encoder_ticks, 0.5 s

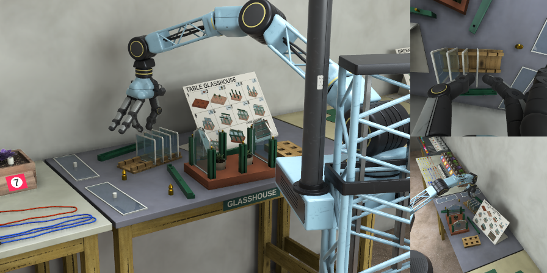R joints -26 59 32 57 -27 70 -73, 730 569 147, -1 2 -100, -60 80 3, 16, tips 0 -20 176, 30 123 159, 0 18 178, -30 119 162. Torso joints 471. Base. Camera -1418 648 792, 94 -13 -31, -14 -99 -1
1756,2714,2410,2701,1740,2844,1214,16,0,-20,176,30,123,159,0,18,178,-30,119,162,471,0,0,2048

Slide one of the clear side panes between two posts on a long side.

1756,2732,2406,2714,1733,2816,1206,16,0,-20,176,30,125,156,0,18,178,-30,124,156,471,0,0,2048
